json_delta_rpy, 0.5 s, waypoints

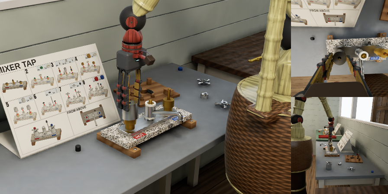R 366 377 155, 0 0 -100, 18 -98 0, 48. Base. Camera -809 1242 810, 72 -57 -40, -60 -80 4

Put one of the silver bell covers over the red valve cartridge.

{"arm": {"position": {"x": -3.1, "y": -1.2, "z": -8.4}, "rotation": {"roll": -0.1, "pitch": 0.3, "yaw": -0.6}, "grip": 0.30}, "base": {"forward": 0.1, "left": -0.2, "turn_left": 0.0}}
